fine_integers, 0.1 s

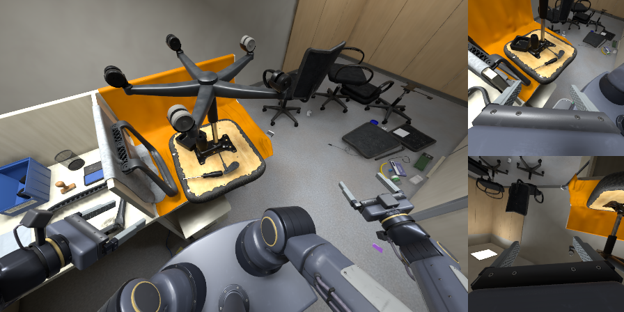R 69 -521 312, 91 -35 -20, 30 92 -27, 110. L 268 176 365, 49 -62 -61, -79 -62 0, 100. Base. Head -26 53. Camera 33 -27 784, 54 -26 -80, -44 -90 0
6868,-52122,31205,837,17896,-4643,11000,26820,17646,36471,22651,-10991,11130,10000,0,0,0,-4503,9304

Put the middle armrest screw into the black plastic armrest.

6988,-52370,31079,851,17924,-4611,11000,26912,17377,36485,22656,-11004,11120,10000,1768,-3341,14,-4506,9302
